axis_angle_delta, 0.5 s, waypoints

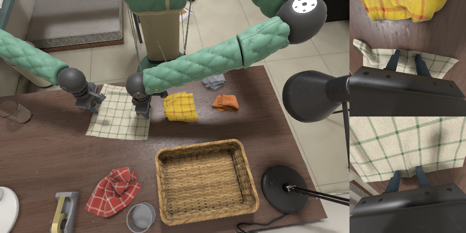R 602 -319 14, 0 0 -100, 98 -20 0, 41. L 646 -87 14, 0 0 -100, 98 -19 0, 41. Base. Camera 997 16 740, -40 2 -92, 9 100 -1

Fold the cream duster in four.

right position: 0.0 -0.1 -0.2; rotation: 0.29 0.92 -0.25 0.1; gripper: 3.0
left position: 0.0 0.0 -0.1; rotation: 0.57 0.82 0.08 0.2; gripper: 2.9
base: 0.0 0.0 0.0
